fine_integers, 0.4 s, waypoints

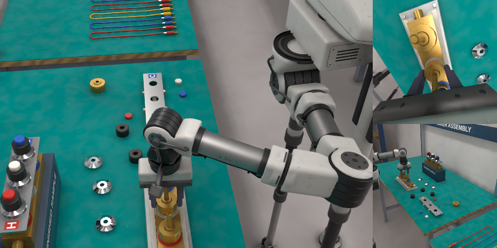R 613 190 76, 0 -1 -100, 98 -19 0, 47. Base. Camera 747 893 959, -18 -72 -67, -97 25 0
61335,18994,7579,24218,19970,-79,4704,0,0,0

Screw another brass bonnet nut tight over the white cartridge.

61325,19114,7468,29503,10780,-61,3595,51,-38,-2
